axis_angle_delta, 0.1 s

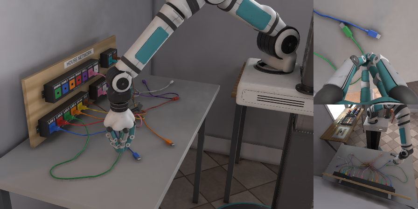R 520 385 64, 1 -3 -100, -25 97 -4, 0, tips 0 -7 148, 11 -4 149, 5 5 150, -7 6 151, -12 -4 149. Base. Camera 76 1346 707, 28 -86 -41, -95 -32 3

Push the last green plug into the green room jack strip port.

position: 0.1 -0.2 0.6; rotation: -0.96 0.29 0.00 0.3; thumb: 0.0 0.4 -0.3; index: -0.7 0.4 -0.4; middle: -0.2 -0.6 -0.3; ring: 0.5 -0.7 -0.3; little: 0.6 0.4 -0.4
